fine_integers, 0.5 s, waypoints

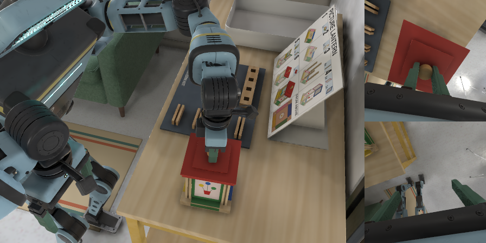R 365 -256 292, 0 0 -100, 0 -100 0, 110. L 557 45 170, 1 -1 -100, 35 -94 1, 26. Base. Camera 695 -487 904, -26 61 -75, 92 39 0
36484,-25624,29168,31413,-2,0,11000,55688,4458,16989,30806,5619,70,2633,0,0,0

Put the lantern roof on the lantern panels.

36507,-25678,29161,31418,-7,-7,11000,55689,4455,16237,30811,5621,76,0,5,10,0
